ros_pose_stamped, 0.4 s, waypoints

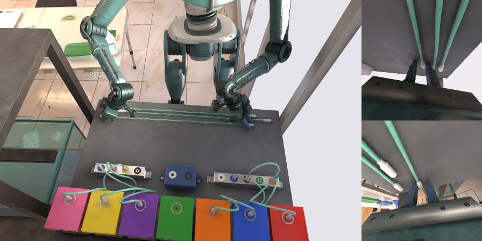R 330 -436 16, -5 -57 -82, 99 -10 1, 22. L 387 170 16, 24 53 -81, -91 41 0, 22. Base. Camera 907 -117 881, -53 1 -85, 3 100 -1
right_pose: {position: {x: 0.3305, y: -0.4361, z: 0.0156}, orientation: {x: 0.708, y: 0.638, z: -0.222, w: 0.206}}
right_gripper: {position: 0.0221}
left_pose: {position: {x: 0.3871, y: 0.1697, z: 0.0156}, orientation: {x: -0.516, y: 0.800, z: 0.166, w: 0.258}}
left_gripper: {position: 0.0224}
base: {forward: 0.0000, left: 0.0000, turn_left: 0.000}

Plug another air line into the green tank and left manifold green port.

right_pose: {position: {x: 0.3305, y: -0.4351, z: 0.0127}, orientation: {x: 0.709, y: 0.639, z: -0.219, w: 0.203}}
right_gripper: {position: 0.0000}
left_pose: {position: {x: 0.3889, y: 0.1688, z: 0.0126}, orientation: {x: -0.514, y: 0.803, z: 0.161, w: 0.257}}
left_gripper: {position: 0.0004}
base: {forward: 0.0001, left: 0.0000, turn_left: 0.000}
